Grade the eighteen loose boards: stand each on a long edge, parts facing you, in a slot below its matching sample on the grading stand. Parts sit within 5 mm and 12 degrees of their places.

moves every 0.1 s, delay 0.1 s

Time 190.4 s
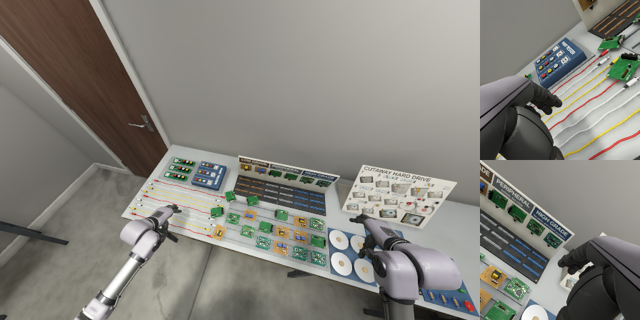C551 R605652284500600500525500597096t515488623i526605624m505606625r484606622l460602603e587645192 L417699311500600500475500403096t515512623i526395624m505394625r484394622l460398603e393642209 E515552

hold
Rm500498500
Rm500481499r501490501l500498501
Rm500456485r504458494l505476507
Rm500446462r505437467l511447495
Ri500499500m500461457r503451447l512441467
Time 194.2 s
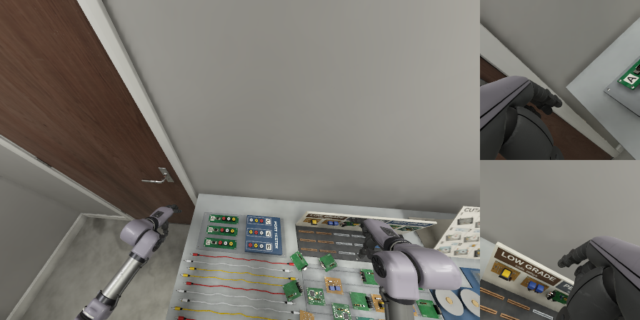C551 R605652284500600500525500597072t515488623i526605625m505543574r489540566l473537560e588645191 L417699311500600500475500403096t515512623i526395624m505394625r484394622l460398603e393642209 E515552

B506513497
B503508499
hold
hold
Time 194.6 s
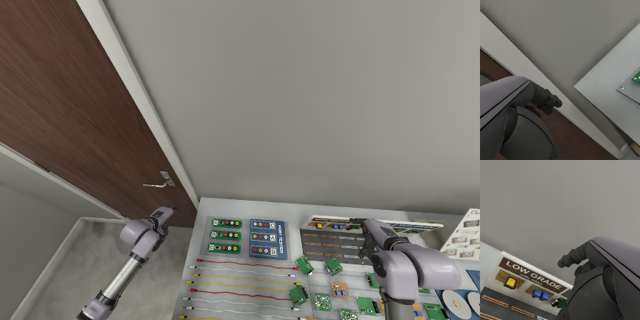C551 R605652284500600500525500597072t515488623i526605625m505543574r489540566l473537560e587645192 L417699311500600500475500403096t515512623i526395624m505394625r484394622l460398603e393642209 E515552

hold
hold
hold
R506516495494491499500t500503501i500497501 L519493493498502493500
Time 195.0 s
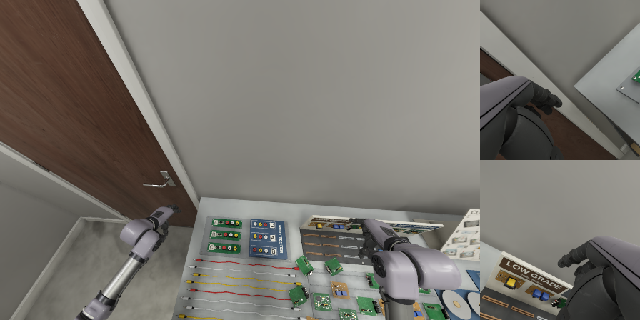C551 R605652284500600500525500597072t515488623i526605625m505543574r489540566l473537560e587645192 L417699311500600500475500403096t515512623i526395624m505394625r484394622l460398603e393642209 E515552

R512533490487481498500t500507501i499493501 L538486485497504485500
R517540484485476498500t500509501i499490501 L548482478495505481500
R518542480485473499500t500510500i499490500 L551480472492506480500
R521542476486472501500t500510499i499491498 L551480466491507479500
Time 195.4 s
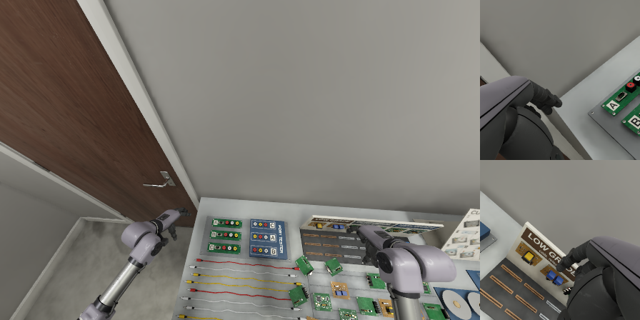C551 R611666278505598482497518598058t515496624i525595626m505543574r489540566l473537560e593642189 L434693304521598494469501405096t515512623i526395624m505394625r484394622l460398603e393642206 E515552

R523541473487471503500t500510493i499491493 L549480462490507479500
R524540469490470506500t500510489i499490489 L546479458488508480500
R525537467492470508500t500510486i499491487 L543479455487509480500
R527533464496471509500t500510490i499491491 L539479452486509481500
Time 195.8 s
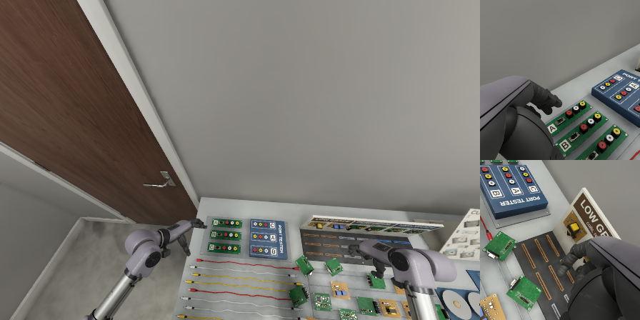C551 R621683265510594469454532583037t515510616i524581616m505543574r489540566l473537560e600637187 L456684286546585476459497409096t515512623i526395624m505394625r484394622l460398603e394641200 E515552

R528530462499471511500t500505499i500495499m500500499r500500499l500500499 L536478449485509481500
R529524460505473513500t500500499i500501499m500500499r500500499l500501500 L532478448485509482500
R530518461511475514500t500501499i500499499m500501500r500501500 L527477447484509482500
R532511460517478513500t501507496i500498502m500500499r500500499l500500499 L524476443482509482500
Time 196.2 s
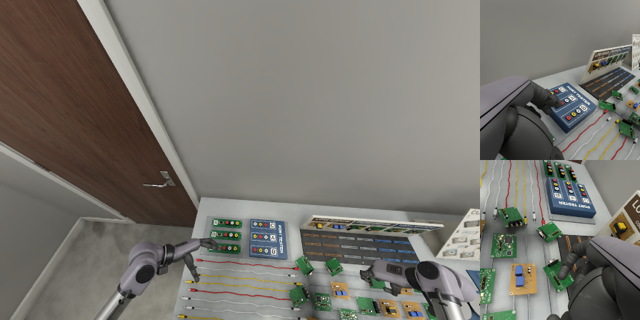C551 R635697246504597478416515553028t515517609i524576610m505544574r489540566l473538560e610627184 L473672260563559450444491418096t515512623i526395624m505394625r484394622l460398603e393638191 E515552

R532504464522482511500t500499499i500501499m500500501r500500501l500499500 L521475444481509483500
R534497469526485507500t500499500i500499498 L517473444480509483500
R536491473529488503500t500506499i500496497m500500499r500500499l500500499 L513471444478509482500
R536487476530492499500t500501500i500499499m500499500r500499500l500501500 L509469444477508482500
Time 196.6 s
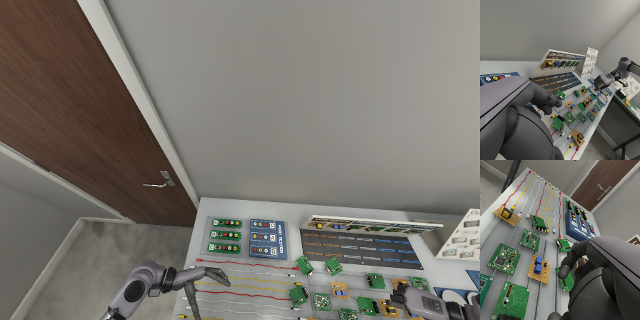C551 R648696234494599510406491534026t516518608i523575610m505544574r489540566l473537559e616619180 L480661238566529431432485428096t515512623i526395624m505394625r484394622l460398603e393634183 E515552

R536483480530495496500i500501500m500500501r500500501 L506468446476507482500
R535480483528497492500m500500501r500500501l500500501 L502467451476506483500
R530481488524499491500 L499471461479504485500
R519488493515500494500t500499500 L498482477487503491500
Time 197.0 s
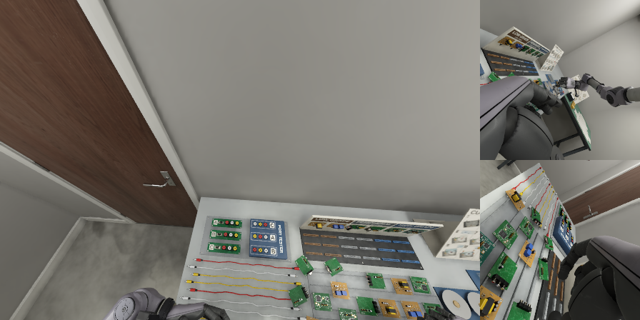C551 R665687227501584554403487522024t516519608i523574609m505543575r489540566l473538560e623609179 L482643214561482423421481442096t515512623i526395624m505394625r484394622l460398603e392625170 E515552

R506496498
R500500501500500499500 L499499501
hold
hold
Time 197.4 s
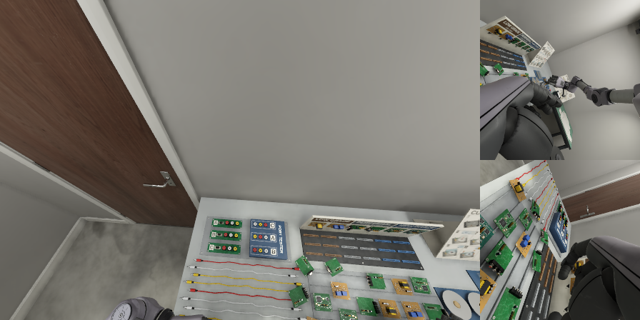C551 R667686227503582557403488522025t515519608i523574609m505543575r489540566l473538560e623608180 L482642212559478423420481444096t515512623i526395624m505394625r484394622l460398603e392624169 E515552

L500501500
R500504500e500504500 L500504500e500504500
R500511500e500511500 L500510500e500510500
R500518500e500518500 L500517500e500517500
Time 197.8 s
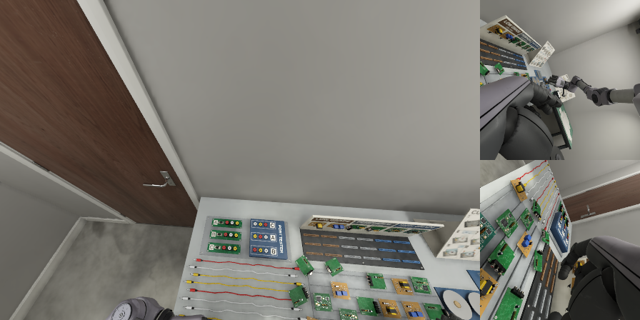C551 R667686227503582557403488522025t515519608i523574609m505543575r489540566l473538560e623607179 L482642212559478423420481444096t515512623i526395624m505394625r484394622l460398603e392623169 E515552

R500523500e500523503 L500523500e502522499
R500527500e499526509 L500527500e504524499
R500524501e499523506 L500524500e502522499
R500522501e500521503 L500522500e501521500
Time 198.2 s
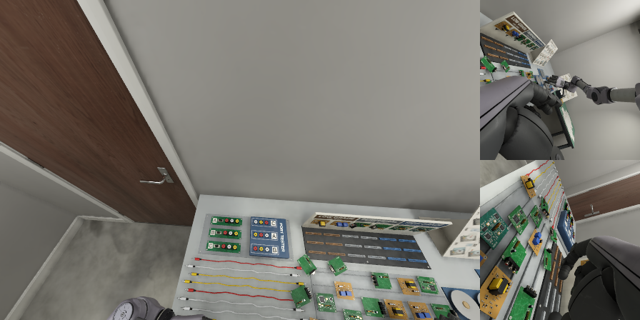C551 R666688227503582558403488522025t515519608i523574609m505543575r489540566l473538560e623609182 L482644212559478423420481444096t515512623i526395624m505394625r484394622l460398603e393625169 E515552

R501521499e500520500 L500521500e500520500
R500520500e500520500 L500520500e500520500
R500519500e500520498 L500519500e499520500
R500520500e500520499 L500520500e499520500
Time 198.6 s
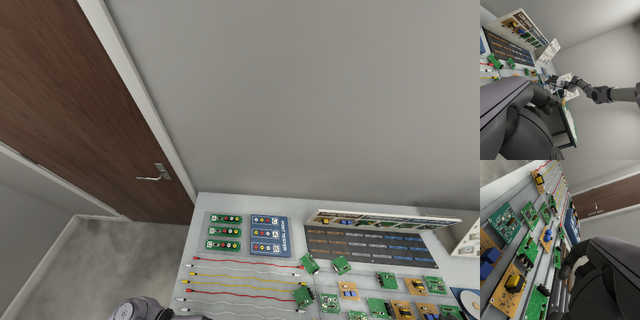C551 R666688227503582557403488522025t515519608i523574609m505543575r489540566l473538560e623608182 L482644212559478423419481444096t515512623i526395624m505394625r484394622l460398603e393624169 E515552

R500520500e500520499 L500520500e500520500
R500518500e500519497 L500518500e499519500
R500513500e502515490 L500513500e495517502
R500507500e501508492 L500506500e495510501
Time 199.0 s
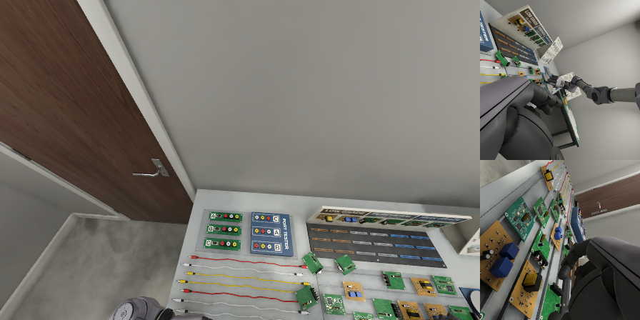C551 R666687227503582557403488522025t516519608i523574609m505543575r489540566l473538560e623608181 L482643212559478423420481444096t515512623i526395624m505394625r484394622l460398603e393624169 E515552

hold
hold
R500500500
hold
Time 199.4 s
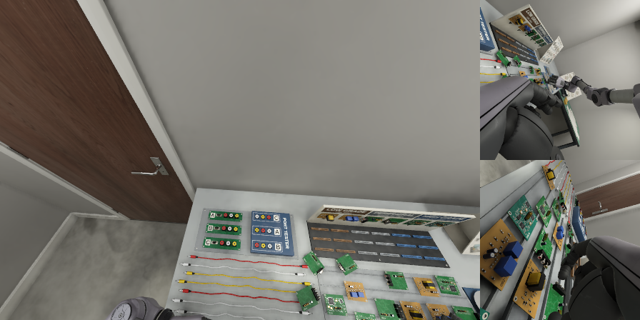C551 R666686227503582557403488522025t516519608i523574609m505543575r489540566l473538560e623608179 L482642212559478423420481444096t515512623i526395624m505394625r484394622l460398603e392624169 E515552

hold
E489501
E465503
E433505
E402507
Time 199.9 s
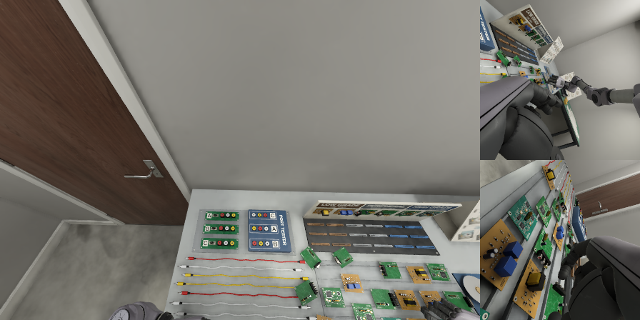C552 R666686240498582557402488514025t516519608i523574609m505543575r489540566l473538560e627608189 L483642211565478428424481437096t515512623i526395624m505394625r484394622l460398603e397624161 E510552

E375509
E358510
E352511
E357510
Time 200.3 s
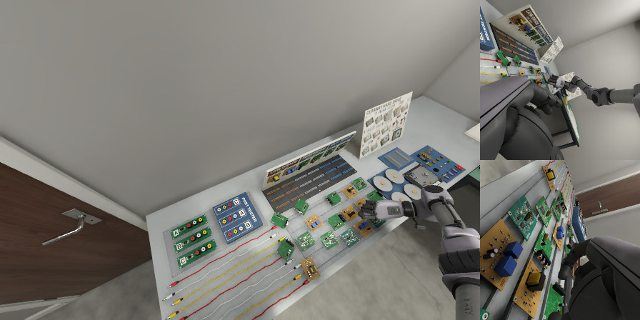C554 R638685325469582548409488461025t516519608i523574609m505543575r489540566l473538560e631607261 L496641205593478472467481407096t515512623i526395624m505394625r484394622l460398603e448623118 E479555

E372509
E397508
E429505
hold
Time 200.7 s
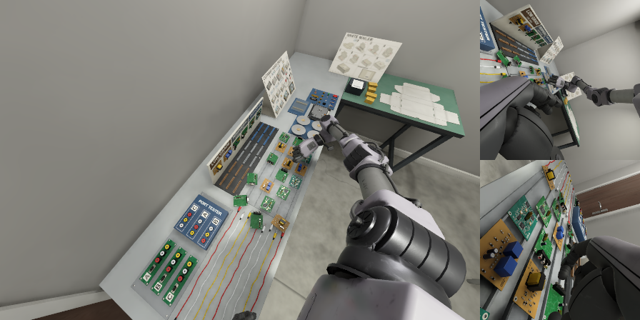C556 R571684384449582525441488420025t516519608i523574609m505543575r489540566l473538560e597607325 L511640208595478524520481404096t515512623i526395624m505394625r484394622l460398603e514622108 E448557

hold
hold
hold
hold
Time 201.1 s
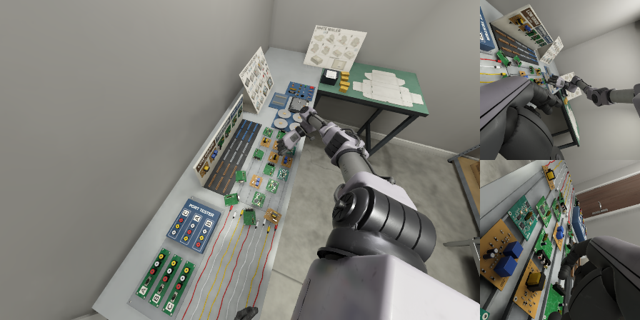C557 R556684389446582521449488415025t516519608i523574609m505543575r489540566l473538560e588606333 L513640209592478532528481406096t515512623i526395624m505394625r484394622l460398603e525622110 E443557

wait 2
R493504493t500503500i500497500
R486509485i500498500m500500499r500500499
R487512483500499500500t500510499i499492498m500500497r500500497l500500498
R490513487t500501500i500500501m500500499r500500499l500499500
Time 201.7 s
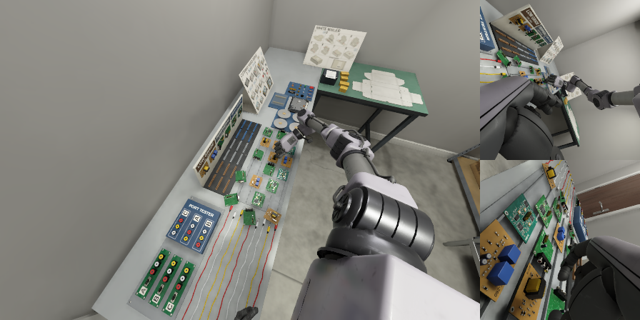C557 R552688385447582520450488414019t516523608i523571609m505543573r489540565l473538559e593607331 L513640209592478532528481406096t515512623i526395624m505394625r484394622l460398603e525622110 E443557

R494513494t501504499i500495499m500500499r500500499l500500499
R498514498t500496501i500502501m500500502r500500502l500500501
R500512500
R500509500r500500501
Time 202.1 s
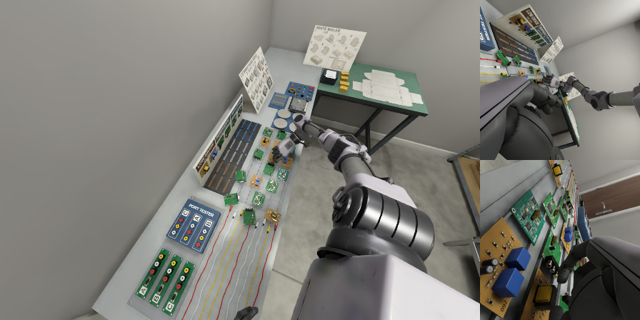C557 R551693383446582520450488414017t516524608i523569609m505543574r489540566l473537559e591610330 L513640209592478532528481406096t515512623i526395624m505394625r484394622l460398603e525622110 E443557

R500505500
hold
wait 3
Rt500502500i500498500
Rt500505500i500495500
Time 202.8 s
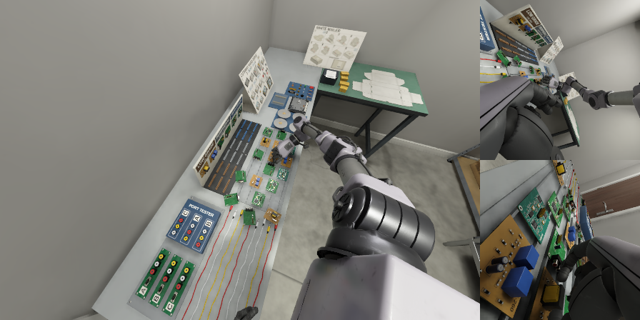C557 R551695383446582520450488414020t515522609i523571610m505543574r489540566l473537560e589612330 L513640209592478532528481406096t515512623i526395624m505394625r484394622l460398603e525622110 E443557

hold
Ri500495500
Ri500495500
Rt500501500i500495500
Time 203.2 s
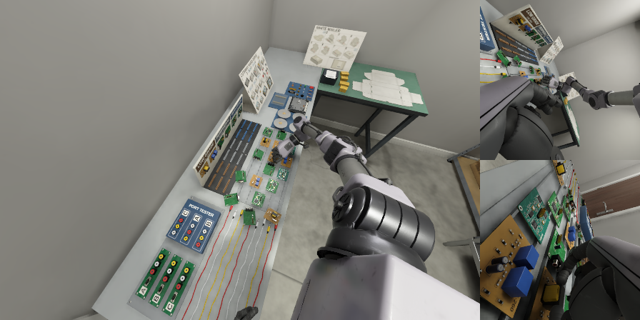C557 R551695383446582520450488414013t515526609i523565610m505543574r489540566l473537560e589612330 L513640209592478532528481406096t515512623i526395624m505394625r484394622l460398603e525622110 E443557

Rt500499499i500499499m500500499
Rt501503498i500497498m500500497r500500498l500500498
Rt501507497i500494496r500500497
Rm500500497r500500497l500500497
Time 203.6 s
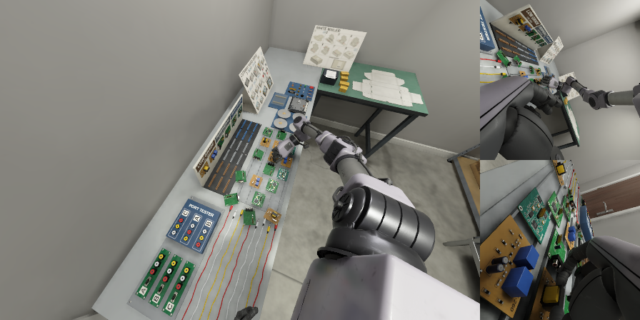C557 R551695383446582520450488414012t516526608i522563609m505544572r489540565l473537558e589612330 L513640209592478532528481406096t515512623i526395624m505394625r484394622l460398603e525622110 E443557

Rt501509498i500492497m500500497r500500497
Rt501508498m500500497r500500497l500500498
Rm500500497r500500497l500500498
Rm500500497r500500497l500500498
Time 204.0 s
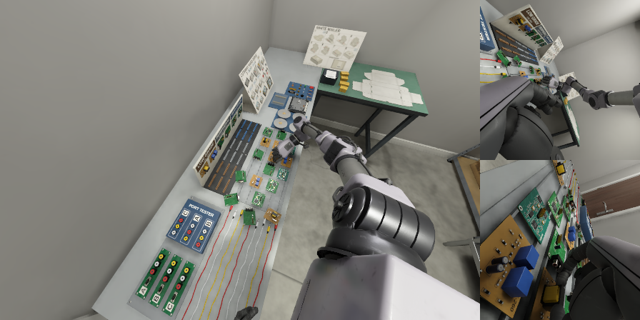C557 R551695383446582520450488414011t515527608i522563609m505544569r489540561l473537556e589612330 L513640209592478532528481406096t515512623i526395624m505394625r484394622l460398603e525622110 E443557

hold
R500499501m500500497r500501498l500501498
R500495501
R499491500499502499500
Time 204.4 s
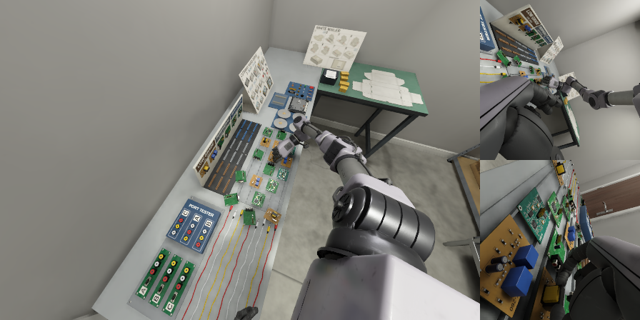C557 R551694383446582520450488414011t515527608i522563609m505544565r488541558l473538553e589612330 L513640209592478532528481406096t515512623i526395624m505394625r484394622l460398603e525622110 E443557

R493488498497509495500m500501498r500501499l500501498
R485487496494517490500
R476487492491524485500
R469488490489529482500r500501499l500501499
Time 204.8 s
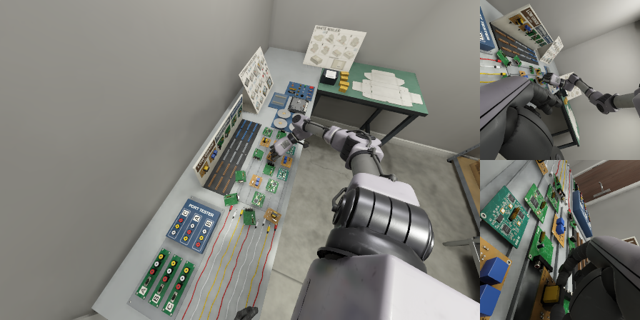C557 R545689382464590524430491429011t515527608i522563609m505545563r488542557l472539551e601600329 L513640209592478532528481406096t515512623i526395624m505394625r484394622l460398603e525622110 E443557

R467490489489528483500
R469492490491525486500
R473494492493522488500
R473495492492522488500
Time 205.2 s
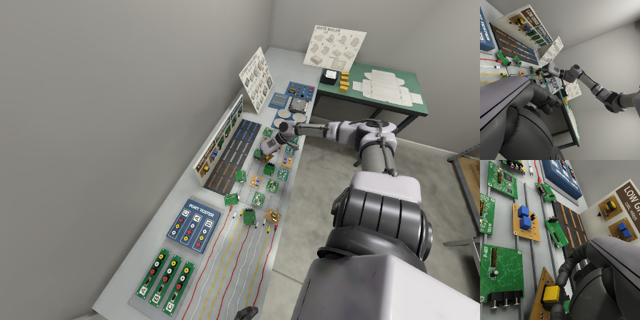C557 R535686377492598519409501458011t515527608i522563609m505545563r488543556l472540550e603592331 L513640209592478532528481406096t515512623i526395624m505394625r484394622l460398603e525622110 E443557

R470495491491524486500
R467496491491527484500
R463496492490531481500
R461497491489533479500
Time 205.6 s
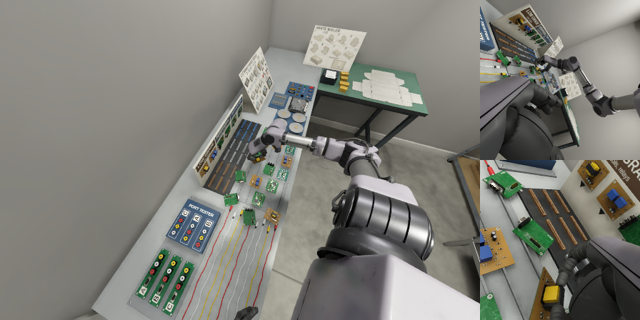C557 R522684373519598503402519493011t515527608i522563609m505545563r488543556l472540550e599609325 L513640209592478532528481406096t515512623i526395624m505394625r484394622l460398603e525622110 E443557

R459498490488535478500
R460498488488535480500
R464496486491535492500
R470495485496536504500
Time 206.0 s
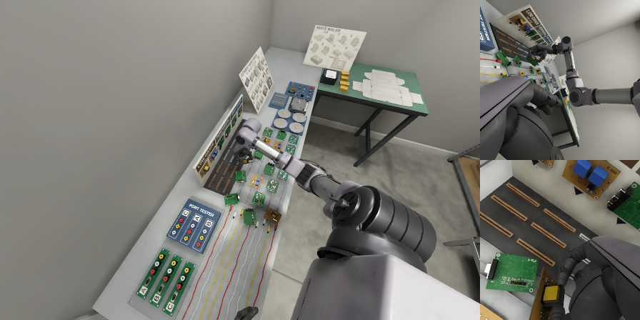C557 R506682367538588470419547535011t515527608i522563609m505545563r488543556l472540550e567634318 L513640209592478532528481406096t515512623i526395624m505394625r484394622l460398603e526622110 E443557

R476496485500536513500
R476497484502536519500
R476497483503537521500
R477497482503536521500
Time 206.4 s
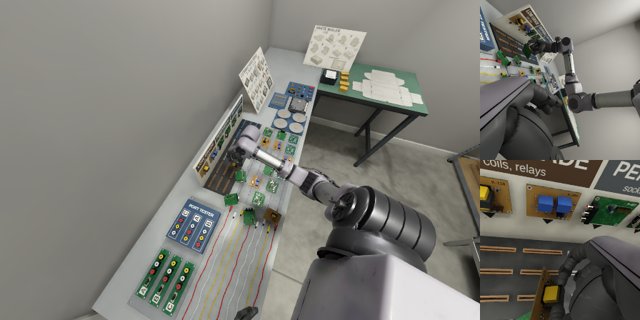C557 R493680360498592460441531575011t515527608i522563609m505545563r488543556l472540550e570638312 L513640209592478532528481406096t515512623i526395624m505394625r484394622l460398603e525622110 E443557

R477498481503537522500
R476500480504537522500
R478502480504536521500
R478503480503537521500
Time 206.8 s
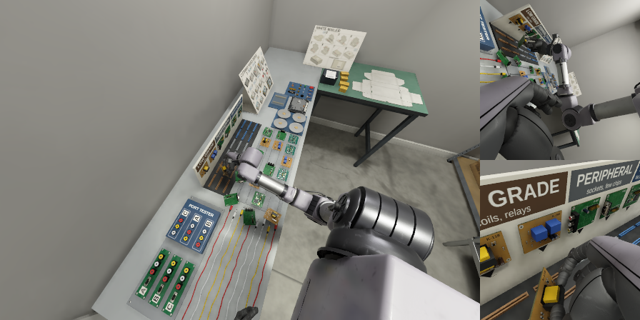C557 R481679353451585480483513598011t515527608i522563609m505545563r488543556l472540550e574647292 L513640209592478532528481406096t515512623i526395624m505394625r484394622l460398603e525622110 E443557

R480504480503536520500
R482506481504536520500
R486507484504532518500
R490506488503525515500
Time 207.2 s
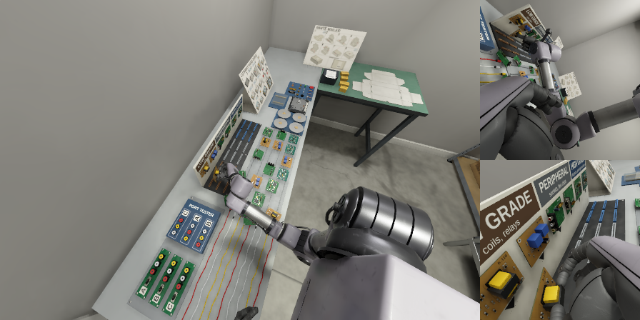C557 R472680346427566519533511594011t515527608i522563609m505545563r488543556l472540550e560653261 L513640209592478532528481406096t515512623i526395624m505394625r484394622l460398603e525622111 E443557

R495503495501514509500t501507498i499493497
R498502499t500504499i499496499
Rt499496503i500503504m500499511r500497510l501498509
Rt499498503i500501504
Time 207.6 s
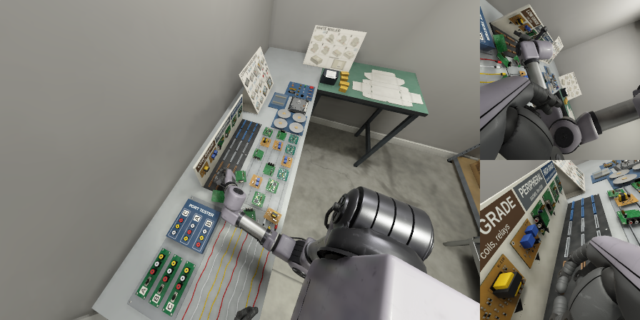C557 R470681344425557533548514587000t516536606i521553606m505544563r488542556l472540551e554653253 L513640209592478532528481406096t515512623i526395624m505394625r484394622l460398603e525622110 E443557

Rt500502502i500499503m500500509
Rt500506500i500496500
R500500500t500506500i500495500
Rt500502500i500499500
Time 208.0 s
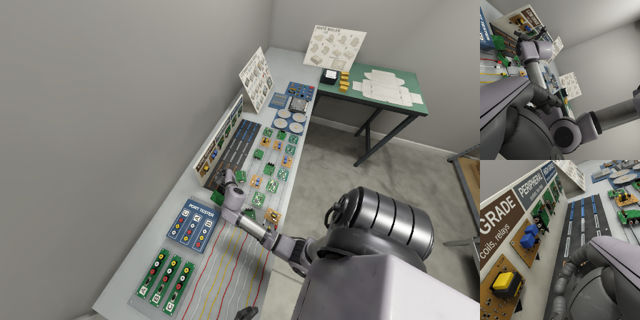C557 R470681344425557532548514587000t516538608i521552609m505544574r489540566l473538559e554653253 L513640209592478532528481406096t515512623i526395624m505394625r484394622l460398603e525622110 E443557

R509491501t500496500i501507500
R524478502t500492500i501511500
R542478504t500489500i501512500
R557487506t500489500i501511500
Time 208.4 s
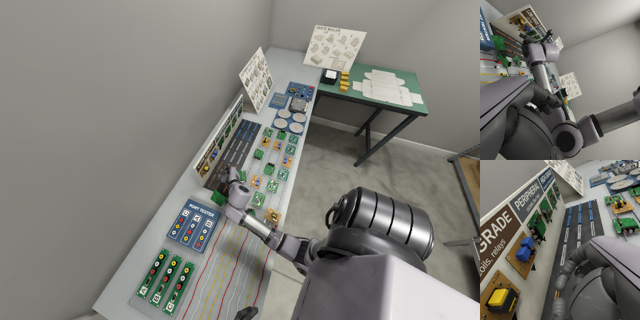C557 R480674345425557532548514587006t516531608i522562610m505544574r489540566l473538559e563653253 L513640209592478532528481406096t515512623i526395624m505394625r484394622l460398603e525622110 E443557

R562499506501501500500t500490502i501509500
R557507506t500494500
R538507504
R516503502i500501500
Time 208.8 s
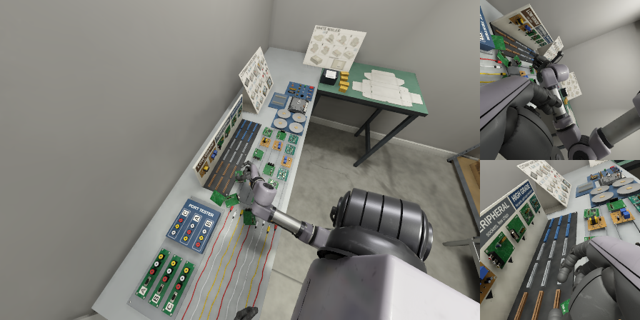C557 R503675348425557533548513587020t516522609i523571610m505544575r489540566l473538559e590646260 L513640209592478532528481406096t515512623i526395624m505394625r484394622l460398603e525622110 E443557

hold
hold
R499499500500498499500
R495489497501489496500t500496500i500504500
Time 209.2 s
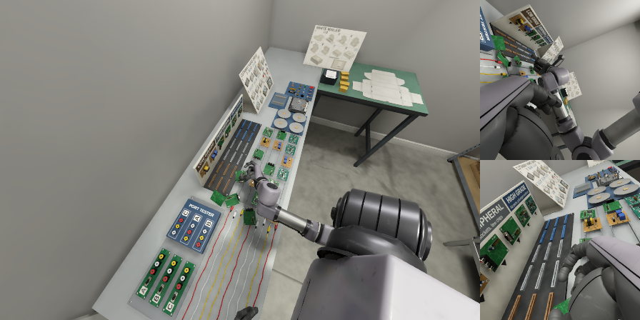C557 R503675348425557533548513587020t516522608i523571610m505544574r489540566l473538559e592646261 L513640209592478532528481406096t515512623i526395624m505394625r484394622l460398603e525622110 E443557

R489481494502479493500t500493501i501507501
R482487490504470490500t500490506i501510506
R475497487505462488500t500489510i501509509
R472504484505459487500t500489513i501510513
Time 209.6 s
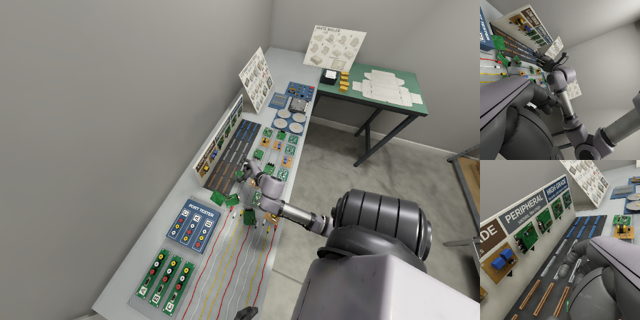C557 R496671342426567503508504600037t515511615i524582616m505544575r489540566l473538559e597643270 L513640209592478532528481406096t515512623i526395624m505394625r484394622l460398603e525622110 E443557

R471507484505459487500t499490510
R471511484505459487500t500492505i501506505
R473514485505459487500t500493501i501508501
R478514488504461487500t500495500
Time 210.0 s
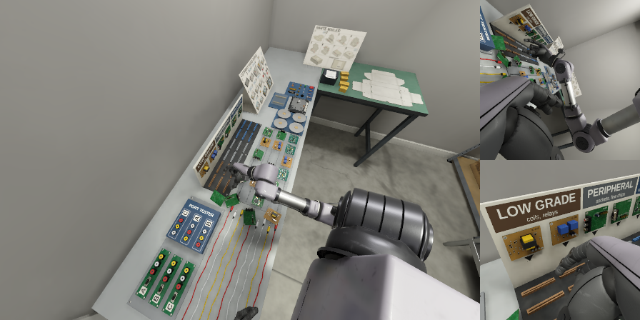C557 R485675335446580473455500589052t515500624i525591625m505544575r489540566l473538559e593643280 L513640209592478532528481406096t515512623i526395624m505394625r484394622l460398603e525622110 E443557

R484511492504468489500
R492507495502481494500
R497503498500493498500
hold
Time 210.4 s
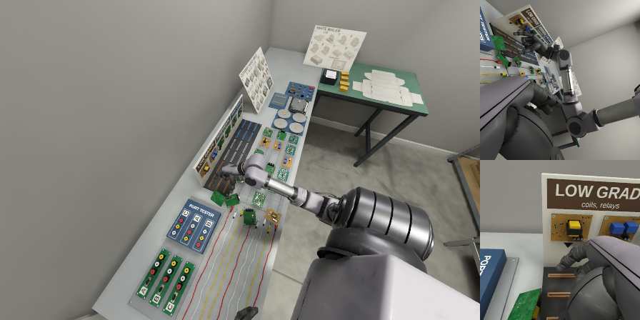C557 R481679331469586460425504566059t515496624i525596625m505544575r489540566l473538559e583645290 L513640209592478532528481406096t515512623i526395624m505394625r484394622l460398603e525622110 E443557

hold
R500500500500500500500
hold
R498504497
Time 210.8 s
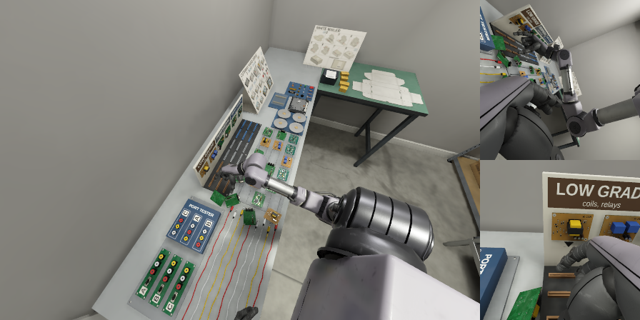C557 R481679331470587460425504566059t515496624i525596625m505544575r489540566l473538559e583645290 L513640209592478532528481406096t515512623i526395624m505394625r484394622l460398603e525622110 E443557

R494511492
R492516489501500501500
R493515490
R495512493
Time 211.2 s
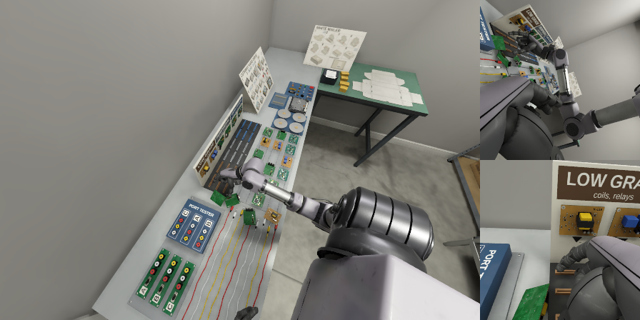C557 R478684328469587461425503566059t515496624i525596625m505544575r489540566l473538559e579647285 L513640209592478532528481406096t515512623i526395624m505394625r484394622l460398603e525622110 E443557

R496510496
R497509497
R498509497
R498509497
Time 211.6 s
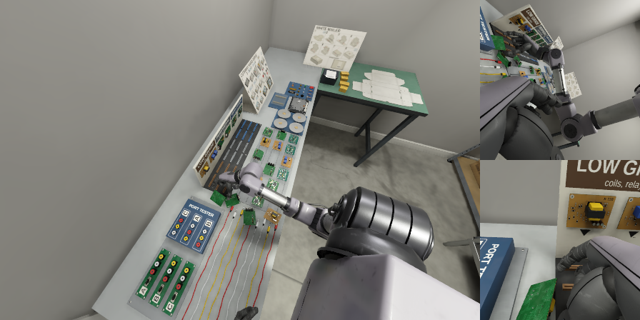C557 R477689326469587461425503566059t515496624i525596625m505544575r489540566l473538559e576650280 L513640209592478532528481406096t515512623i526395624m505394625r484394622l460398603e525622110 E443557

R498509496
R498507497
hold
hold
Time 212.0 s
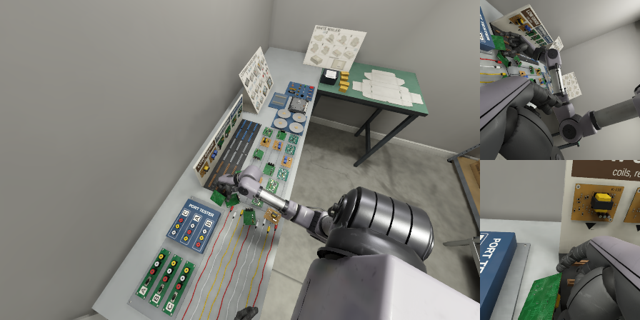C557 R476692325469587461425503566059t515496624i525596625m505544575r489540566l473538559e574650278 L513640209592478532528481406096t515512623i526395624m505394625r484394622l460398603e525622110 E443557

hold
hold
Rt500504500i499495500
Rt500506500i499494500
Rt500506500i499494499
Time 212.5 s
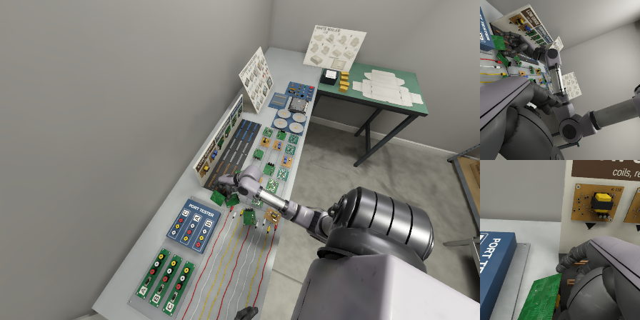C557 R476692325469587461425503566055t515499624i525593625m505544575r489540566l473538559e574650278 L513640209592478532528481406096t515512623i526395624m505394625r484394622l460398603e525622110 E443557

Rt500506497i499494495
Rt500506494i499494493
Rt500505496i500497498
Rt501505503i500496504m500500499
